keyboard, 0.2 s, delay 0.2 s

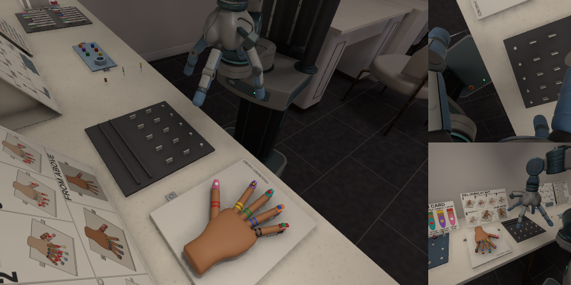R 46 298 510, 0 100 0, -90 0 44, 160, tips 0 -94 157, 124 0 138, 0 94 157, -124 0 138. Base. Camera 510, 6 70 71, 100 -9 0

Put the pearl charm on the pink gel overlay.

esc
